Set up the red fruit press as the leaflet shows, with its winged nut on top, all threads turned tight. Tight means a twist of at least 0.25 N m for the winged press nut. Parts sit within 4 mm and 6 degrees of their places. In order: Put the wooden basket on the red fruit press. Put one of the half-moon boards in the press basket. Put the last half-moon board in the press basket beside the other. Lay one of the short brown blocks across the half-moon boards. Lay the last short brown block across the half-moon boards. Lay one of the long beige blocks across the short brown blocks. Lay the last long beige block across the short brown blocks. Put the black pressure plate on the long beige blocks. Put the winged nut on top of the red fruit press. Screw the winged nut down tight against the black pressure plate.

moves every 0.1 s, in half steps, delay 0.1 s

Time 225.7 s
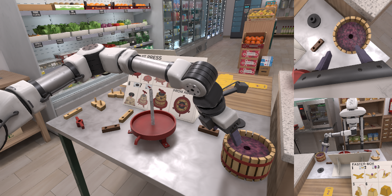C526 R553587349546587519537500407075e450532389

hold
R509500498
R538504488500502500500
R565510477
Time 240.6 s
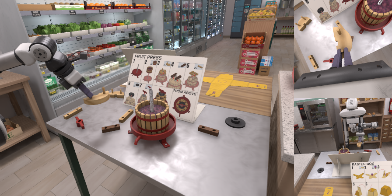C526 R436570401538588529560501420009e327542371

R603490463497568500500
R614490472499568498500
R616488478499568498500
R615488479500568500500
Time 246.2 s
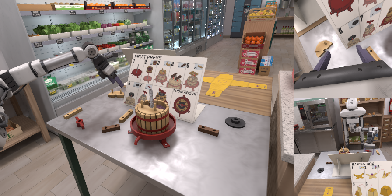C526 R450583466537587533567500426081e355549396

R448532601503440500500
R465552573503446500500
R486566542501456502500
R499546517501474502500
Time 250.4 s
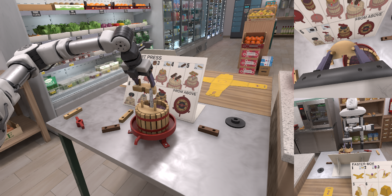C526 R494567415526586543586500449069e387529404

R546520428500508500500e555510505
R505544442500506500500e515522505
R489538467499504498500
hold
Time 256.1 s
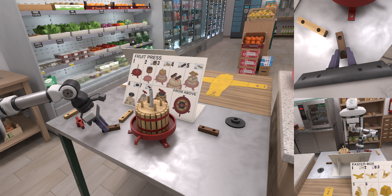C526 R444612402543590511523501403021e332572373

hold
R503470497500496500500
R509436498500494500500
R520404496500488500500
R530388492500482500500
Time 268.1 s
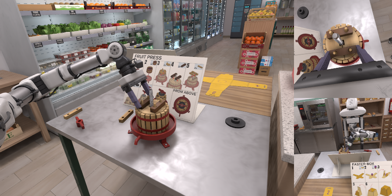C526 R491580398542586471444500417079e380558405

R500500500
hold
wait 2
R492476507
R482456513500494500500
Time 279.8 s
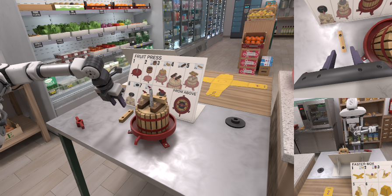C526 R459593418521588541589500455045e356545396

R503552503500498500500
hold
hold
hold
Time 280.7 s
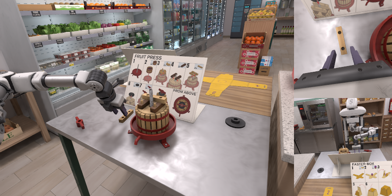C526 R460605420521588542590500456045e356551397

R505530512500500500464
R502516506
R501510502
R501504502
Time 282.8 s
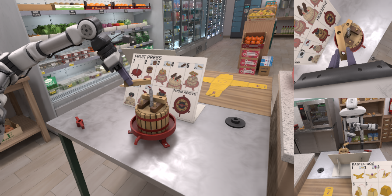C526 R479557398547588503506501400021e364535399

R536496456500558500500
R527536479498554501500
R520564498498550501500
R514578509500546500500
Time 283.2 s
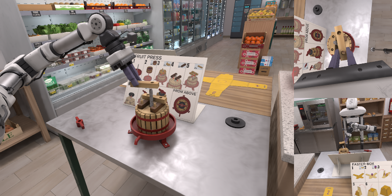C526 R486558390544588484466500406021e375539404

R511576512502542499500
R505550509500526500500
R501520504500510500500
hold
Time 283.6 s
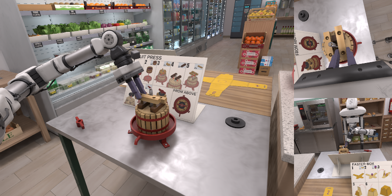C526 R488571392539588474444500417021e379550405

hold
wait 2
R503502503
R504504505
R504506505
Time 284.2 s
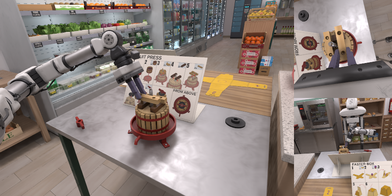C526 R488571392540588474444501417021e379550405

R501508502
R500512500
R499516498
R500518500
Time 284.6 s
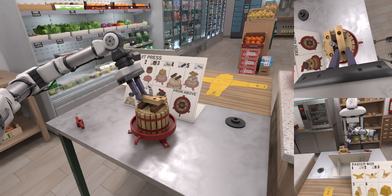C526 R489573393540588474444501417021e379551405

R500518500
R500512500
hold
hold
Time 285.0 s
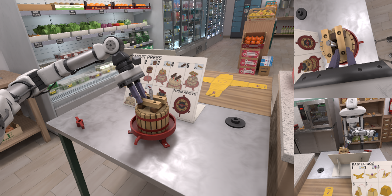C526 R488576393540588474444501417021e379553405

R500502500500500500510
R500502500500500500507
hold
hold
hold
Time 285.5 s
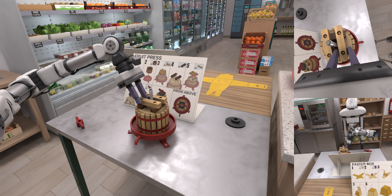C526 R488576393540588474444501417028e379553405

hold
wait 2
R497472503500498500500
R492440507500494500504
R501406507500480500500
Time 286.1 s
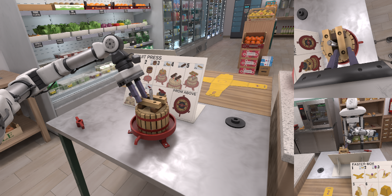C526 R488572393540588474445501416028e379552405

R519398507499466498508
R563440506499458498500
R602502507499456498503
R623544507499458498500
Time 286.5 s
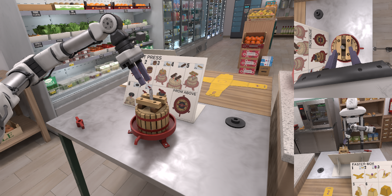C526 R496557394546588484467500406039e382540405

R624556508500460497503
R621560508500462497500
R621562508500462497504e602506498
R623562510502462496500e610510492
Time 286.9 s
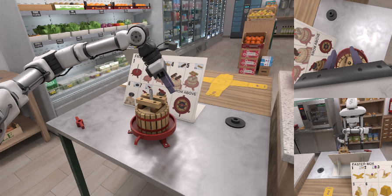C526 R521568396549587497494500400046e401536407

R621562508502462496503
R620562509502462496500
R619562508502462499503
R619564508502462499500
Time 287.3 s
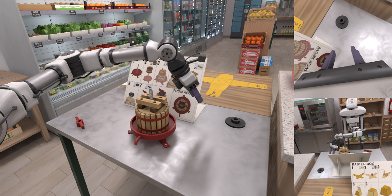C526 R546580397550586510521500402052e424538404

R620564507503462497504
R620564509503462497500
R617564509503462497500
R604568510503462497500
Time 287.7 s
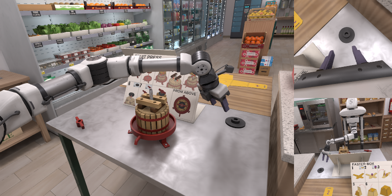C526 R570592399546586524546500411056e449542392

R584570508503466497500
R549548508502480499500
R517522504503492500500
hold
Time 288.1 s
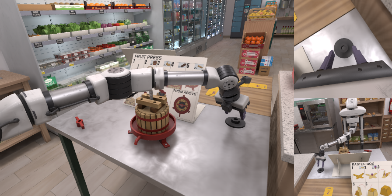C526 R585602400541585532562500422056e469549374

hold
R500504500
hold
R500504500
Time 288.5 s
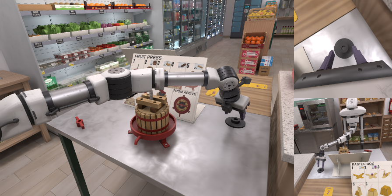C526 R584603400541585533562500422056e470549374

hold
hold
hold
R505516503499500498500e506518495
R512530508
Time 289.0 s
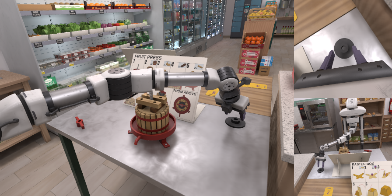C526 R584603400541585533562500422056e470549374

R512536508
R511522506500500500464
R505516503
R504510502
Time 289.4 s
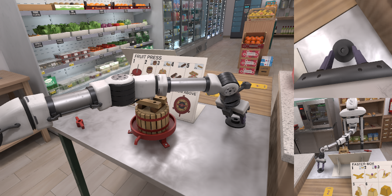C526 R587609401542585533562500422056e472554370

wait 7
R500496500
hold
hold
R492464499
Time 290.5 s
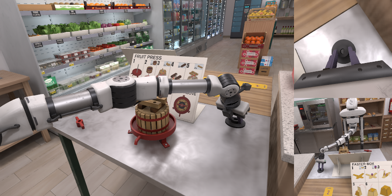C526 R587610402541585533562500422033e473554369

R480430499
R458398497
R438388493
R425386494500498500500
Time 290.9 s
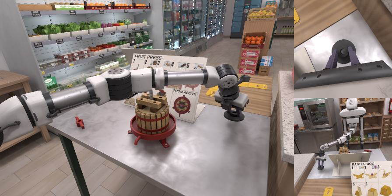C526 R583599401542585533562500422033e468548376

R420390493
R410400491500498500500
R400410492
R387428490500498500500
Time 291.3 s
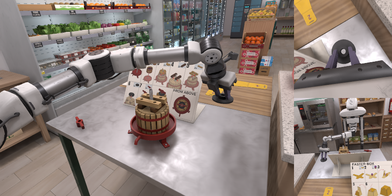C526 R567577400541585533563500423033e452535389

R379442489
R373454489
R370462489498498501500
R369466487
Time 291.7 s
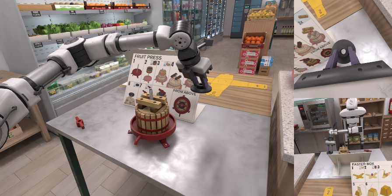C526 R543564398541585534564500423033e430526398

R369468487500498500500
R369468487500498500500
R372470487
R386484488
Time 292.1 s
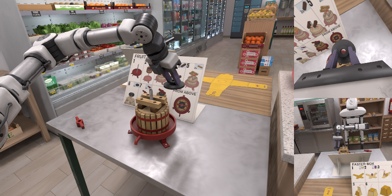C526 R516558396541585534565499424033e406521402

R407502491500498500500e414514499
R445508495
hold
R499498498
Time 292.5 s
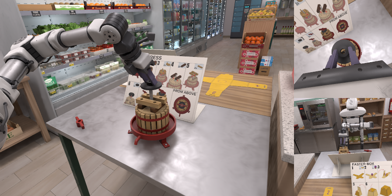C526 R497557394540585535566500425033e388523402

hold
hold
R500502500
R502506499
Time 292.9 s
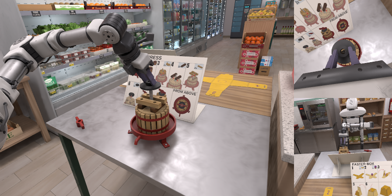C526 R497557394540585535566500425033e388523402

R502508499
R500508500
R500510500
R499514498
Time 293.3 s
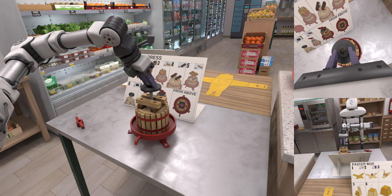C526 R497559394540585535566499425033e388523403

R499520498
R499524498
R500526500
R500526500
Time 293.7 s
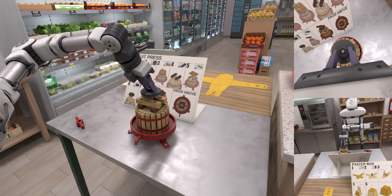C526 R497564394540585535566500425033e388525403

R500526500
R499524498
R499514498
hold
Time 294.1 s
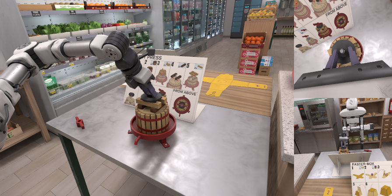C526 R497570394540585535566500425033e388528404

hold
R500500500500500500517
hold
hold
hold
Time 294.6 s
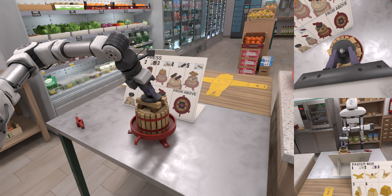C526 R497570394540585535566499425040e388528404

hold
hold
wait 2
R495472497500498500500
R488446495498494501500
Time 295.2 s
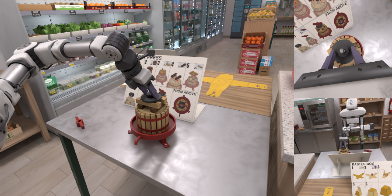C526 R497570394540585535566499425050e388528404

R464436502492474507500
R440452513486454512500
R412494524485446513500
R392536528484448512503
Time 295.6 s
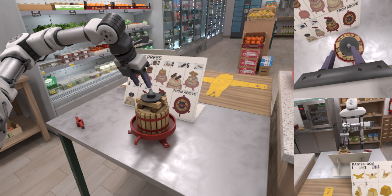C526 R488558395528589537581499441050e387520401

R380560530482450510500
R379562529481450509500
R379560529481448506500
R381560527481448503500
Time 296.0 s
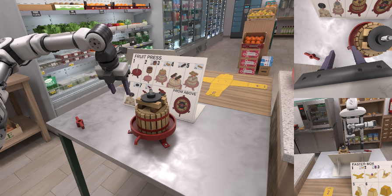C526 R464570402509594532596499473053e371522398

R382560526481450503500
R382560526480450502500e409544460
R384560525482450500500e411546453
R385560526482450497500e412548445
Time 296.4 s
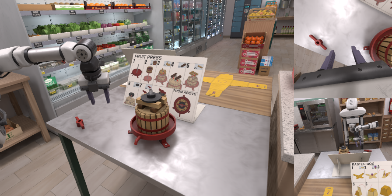C526 R439583408499598520599499510053e352530392

R386560525480450496500e416544438
R389560525482450495500e425544435
R405564522483452493500e439548442
R425564518486456493500e452548451
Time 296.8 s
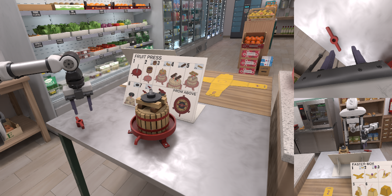C526 R416595413498600506590500544053e334540379

R458544510490472495500
hold
R498500501
hold
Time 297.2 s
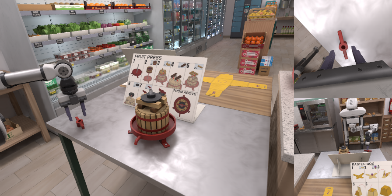C526 R409603415500600500581500559053e328547373

R500504500
R501522502
R503540503501500502500
R503542503
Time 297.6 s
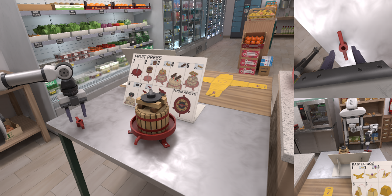C526 R408606415500600500581500559053e328547373

R501532502500500500465
R500518500
R500510500
hold
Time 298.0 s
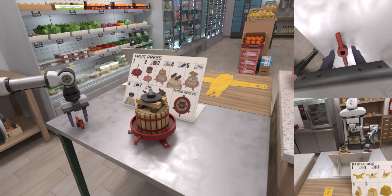C526 R409612416499600500581500559049e328551373

hold
hold
hold
hold
R509470498500502500500
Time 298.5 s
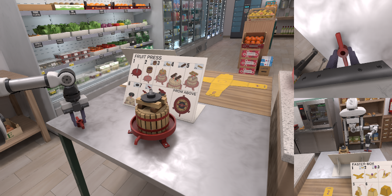C526 R409612416500600500581500559031e328551373

R522438494500504500500
R546414489501508502500
R569406485500512500500
R585406482500514500500
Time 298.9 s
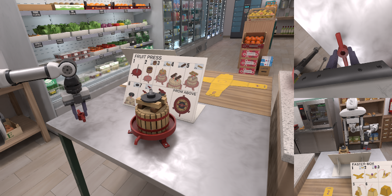C526 R415599414499600501583500555031e331545376

R591412479500514500500
R597420477500516500500e577458558
R604428476500516500500
R609438476500516500500
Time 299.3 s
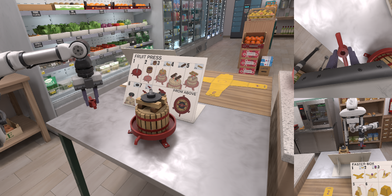C526 R435581409499600500589500546031e345535388

R614446475500514500500
R615450474500514500500
R617450472500516500500
R617450472499516498500e616472529
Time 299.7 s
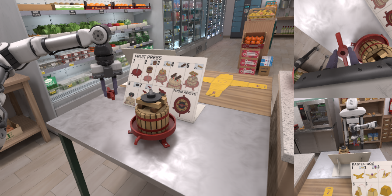C526 R458570403499600500593501536031e366526398

R616452475500514497500e616474520
R616452475502514499500e617474512
R614454475500514500500
R602470474500514500500
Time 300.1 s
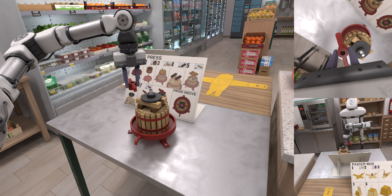C526 R482560397499600500597501526031e390520402

R584490480502514499500
R549500489502510499500
hold
hold
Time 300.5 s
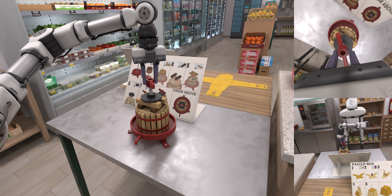C526 R497558394499600500598500518031e408518401

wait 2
R500500500
hold
R500502500
hold
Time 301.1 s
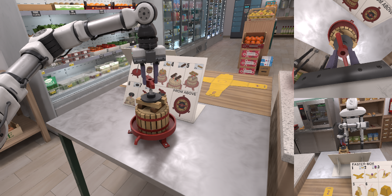C526 R497558394500600500598500518031e408518401

hold
hold
R500502497
R500508494
R499510496
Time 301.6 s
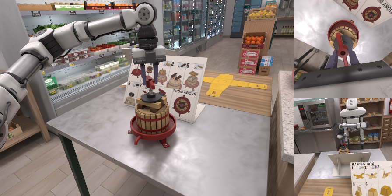C526 R497559394500600500598500518031e408518401

R500510500
R500510500
R500512500
hold
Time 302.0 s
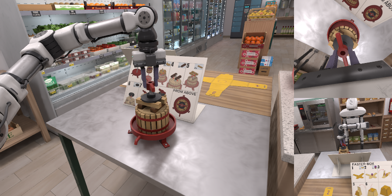C526 R497561393500600500598500518031e408519402

R499504498
hold
hold
R499502498498546501500
R499502498498592501500
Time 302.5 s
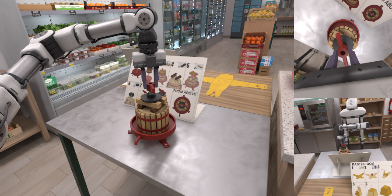C526 R497562393500600500599500516031e408519402

R499500498498616501500
R500500500498616501500e507518505
R500500500498616501500e504506502
R502500499498616501500
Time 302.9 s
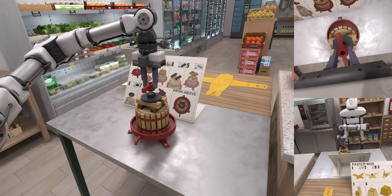C526 R497562393500600500580500440031e408524403

R502500499498618501500e502494499
R502502499498610501540
R502500499498572501540
R503500497500528500540
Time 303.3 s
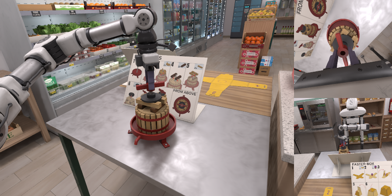C526 R496562394500600500515500401031e408524403

R503500495500504500540
R502500493500500500540
R501500489500500500540
R504500483500500500538
